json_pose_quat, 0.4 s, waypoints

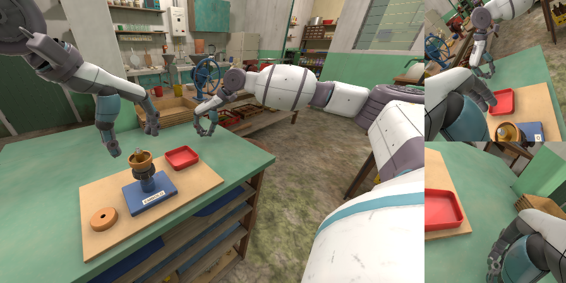R 673 -523 53, 0 0 -100, 87 50 0, 10, tips 21 42 153, 30 74 154, 5 69 154. L 587 -194 203, 0 0 -100, -23 97 0, 82, tips 21 -7 154, 30 -109 155, 6 -109 154. Base. Camera 237 -68 393, 56 -64 -52, -75 -66 0
{"right": {"position": [0.673, -0.523, 0.053], "rotation": [0.001, 0.499, 0.866, 0.000], "gripper": 0.010, "thumb": [0.021, 0.042, 0.153], "index": [0.030, 0.074, 0.154], "middle": [0.005, 0.069, 0.154]}, "left": {"position": [0.587, -0.194, 0.203], "rotation": [0.000, 0.114, -0.993, -0.001], "gripper": 0.082, "thumb": [0.021, -0.007, 0.154], "index": [0.030, -0.109, 0.155], "middle": [0.006, -0.109, 0.154]}, "base": [0.000, 0.000, 0.000]}

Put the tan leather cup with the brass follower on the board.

{"right": {"position": [0.673, -0.523, 0.054], "rotation": [0.003, 0.500, 0.866, -0.001], "gripper": 0.000, "thumb": [0.023, 0.055, 0.148], "index": [0.029, 0.064, 0.151], "middle": [0.006, 0.065, 0.152]}, "left": {"position": [0.587, -0.194, 0.192], "rotation": [0.000, 0.118, -0.993, -0.001], "gripper": 0.076, "thumb": [0.022, -0.011, 0.154], "index": [0.030, -0.105, 0.155], "middle": [0.006, -0.104, 0.154]}}
